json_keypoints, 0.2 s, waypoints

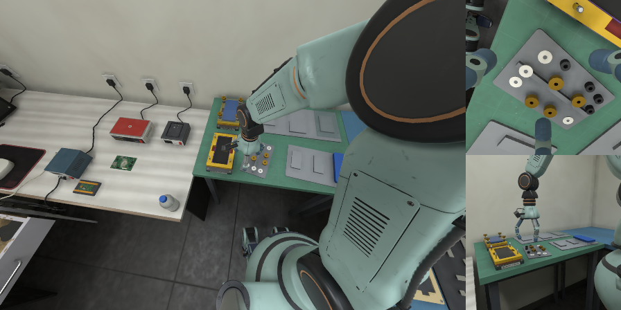R 352 151 929, 0 0 -100, 99 -16 0, 90, tips 0 -53 147, 46 26 146, -46 26 147. Base. Camera 39 210 1503, 49 0 -87, -1 -100 0
{"arm": {"points": [351.2, 151.2, 1048.8, 297.3, 159.8, 928.6, 405.9, 141.8, 929.1], "thumb": [0.0, -53.4, 146.9], "index": [45.8, 26.2, 146.4], "middle": [-45.9, 26.4, 146.7]}, "base": [0.0, 0.0, 0.000]}

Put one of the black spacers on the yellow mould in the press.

{"arm": {"points": [354.6, 150.1, 1051.3, 306.1, 154.4, 931.1, 404.1, 145.1, 931.5], "thumb": [0.0, -45.4, 146.9], "index": [37.8, 21.7, 146.4], "middle": [-38.4, 21.9, 146.7]}}
